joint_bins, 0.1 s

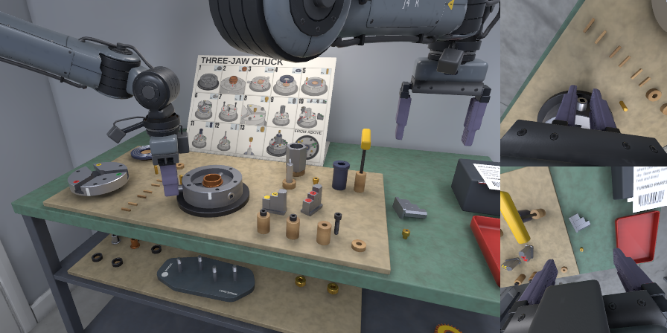R joints -12 -10 35 110 -17 -95 -20, 300 -401 186, 0 0 -100, 0 -100 0, 94. L joints -6 22 -51 93 -26 -69 20, 209 82 51, 0 0 -100, 85 52 0, 24. Torso joints 786. Base. Camera -302 -285 382, 85 31 -43, 33 -94 -2

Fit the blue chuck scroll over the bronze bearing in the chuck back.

128 128 128 128 128 128 128 255 128 129 128 129 128 128 128 65 128 128 128 128
